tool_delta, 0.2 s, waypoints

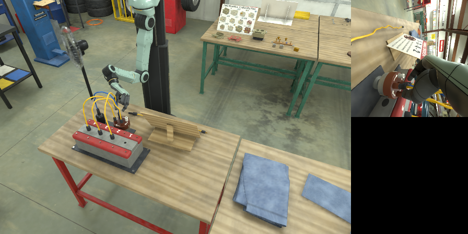R -384 1009 1195, -20 72 -67, 94 -6 -34, 17, tips 19 31 148, 20 82 150, 8 54 80, -14 50 72. Base. Camera 1186, -1 67 74, 100 2 0

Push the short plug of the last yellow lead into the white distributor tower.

R500504486509513519502t500498500i500500500m500499507r500499506 B500500500
